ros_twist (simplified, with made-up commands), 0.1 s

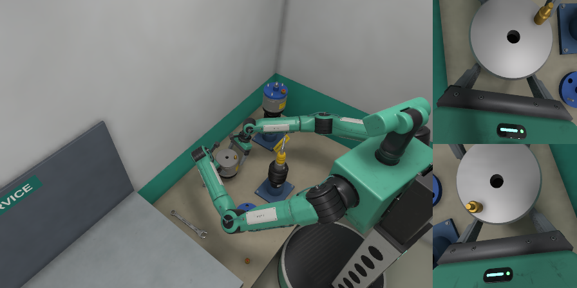R 668 204 729, -2 45 -90, 100 4 0, 97. L 664 318 729, 1 -49 -87, -100 -3 1, 97. Base. Camera -193 844 2091, 56 -34 -76, -55 -83 -4

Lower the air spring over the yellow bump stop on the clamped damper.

right_twist: {linear: {x: -0.001, y: 0.042, z: 0.003}, angular: {x: 0.00, y: 0.00, z: 0.00}}
right_gripper: {position: 0.097}
left_twist: {linear: {x: 0.001, y: -0.040, z: 0.004}, angular: {x: 0.00, y: 0.00, z: 0.00}}
left_gripper: {position: 0.097}
cmd_vel: {linear: {x: 0.000, y: 0.000}, angular: {z: 0.00}}
